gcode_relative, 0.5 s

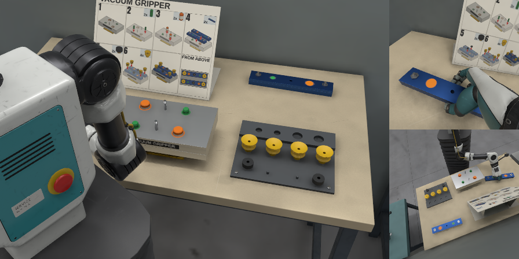R 484 -409 19, 39 9 -92, 23 -97 0, 52, tips 15 13 124, 24 79 126, 7 80 125, -10 40 66, -22 39 60. Base. Camera -570 155 938, 50 -54 -68, -73 -68 -1

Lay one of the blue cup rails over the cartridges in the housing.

G91 G1 X0.0 Y0.0 Z0.0 A0.0 B0.0 C0.0 S29.7
M100 (thumb) 1.1 24.2 -5.0
M100 (index) -0.8 -12.3 -2.0
M100 (middle) -0.8 -11.7 -2.7
M100 (ring) -0.2 0.0 -3.4
M100 (little) 0.7 0.0 -3.2
